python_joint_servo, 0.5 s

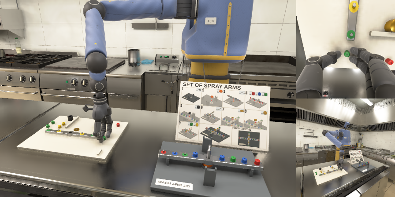R joints 89 59 -119 87 -61 1 -60, 738 -564 34, -1 0 -100, -100 3 1, 24, tips 0 -24 177, 15 22 178, -15 23 178. Torso joints 899. Base. Camera 1563 -193 565, -92 -17 -36, -18 98 0
arm.servo_j([1.549, 1.022, -2.069, 1.512, -1.061, 0.012, -1.040])
arm.gripper.move(0.024)
arm.move_thumb(0.000, -0.024, 0.177)
arm.move_index(0.015, 0.022, 0.178)
arm.move_middle(-0.015, 0.023, 0.178)
torso.move(0.899)
base.move(0.000, 0.000, 0.000)

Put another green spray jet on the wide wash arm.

arm.servo_j([1.548, 1.022, -2.069, 1.512, -1.059, 0.011, -1.040])
arm.gripper.move(0.012)
arm.move_thumb(0.000, -0.018, 0.177)
arm.move_index(0.015, 0.016, 0.178)
arm.move_middle(-0.015, 0.018, 0.178)
